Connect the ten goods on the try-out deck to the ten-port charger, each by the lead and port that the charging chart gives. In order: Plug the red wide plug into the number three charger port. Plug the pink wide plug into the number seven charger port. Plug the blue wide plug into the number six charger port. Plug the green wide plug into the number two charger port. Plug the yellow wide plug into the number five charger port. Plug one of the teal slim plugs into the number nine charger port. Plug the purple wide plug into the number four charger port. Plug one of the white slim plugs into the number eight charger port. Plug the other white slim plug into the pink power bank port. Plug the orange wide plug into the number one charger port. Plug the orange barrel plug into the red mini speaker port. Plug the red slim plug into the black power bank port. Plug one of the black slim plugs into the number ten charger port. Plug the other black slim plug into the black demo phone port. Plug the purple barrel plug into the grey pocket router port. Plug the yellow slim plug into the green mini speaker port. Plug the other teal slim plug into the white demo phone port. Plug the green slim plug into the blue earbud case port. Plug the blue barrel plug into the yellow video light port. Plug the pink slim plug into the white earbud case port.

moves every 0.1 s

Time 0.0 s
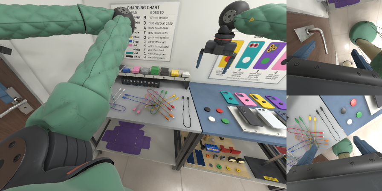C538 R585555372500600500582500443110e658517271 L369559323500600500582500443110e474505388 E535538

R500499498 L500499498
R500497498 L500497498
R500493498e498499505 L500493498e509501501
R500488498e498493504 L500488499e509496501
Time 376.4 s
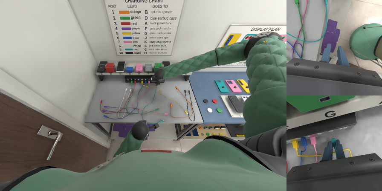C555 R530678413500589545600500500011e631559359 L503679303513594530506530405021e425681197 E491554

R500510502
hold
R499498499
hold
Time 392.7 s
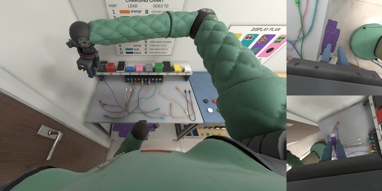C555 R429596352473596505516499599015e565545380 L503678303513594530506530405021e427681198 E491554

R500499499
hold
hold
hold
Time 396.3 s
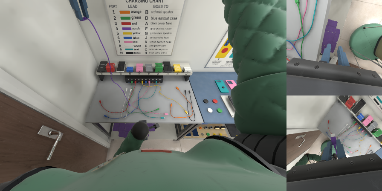C555 R447533359484598513560499580015e576505372 L503678303513594530506530405021e426681197 E491554

R538501496499515499500e535497493
R547501496499516499500
R556501496500518499500
R561501496500518500500
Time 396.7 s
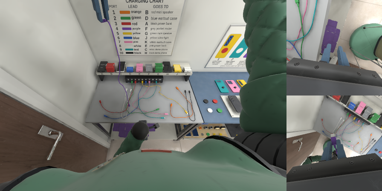C555 R466534358488598516577499564015e594504368 L503679303513594530506530405021e426681197 E491554

R564501495499518500500e559504480
R564501495499518499500
R564500495499519499500
R561500495499518499500
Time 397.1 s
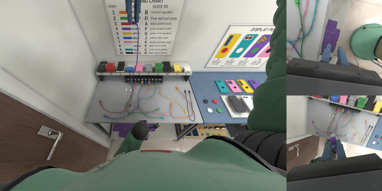C555 R493535357492598518591500541015e619506358 L503679303513594530506530405021e425681198 E491554

R562501496499518499500e557512469
R562501496499517499500e556512465
R563501495499516499500e555515462
R563500495499515499500e555517459
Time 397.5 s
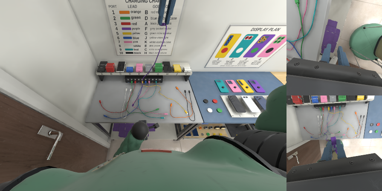C555 R521536356497598518599500516015e643511343 L503679303513594530506530405021e425681198 E491554

R561501495499512499500
R560501496500510499500
R555500496500507499500
R549499496
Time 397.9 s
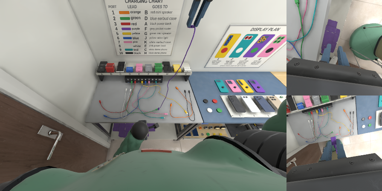C554 R546537355500598518600500501015e663520326 L502679304513594530506530405021e425681198 E491554

R541499497
R535499497
R530499497
R528498497
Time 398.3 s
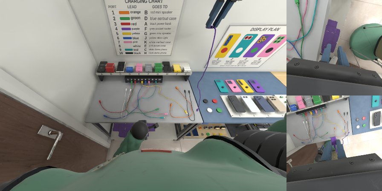C554 R562537354500598518600500501015e674527312 L502679304513594530506530405021e424681198 E491554

R523498498e515509475
R518498498
R510498498
hold
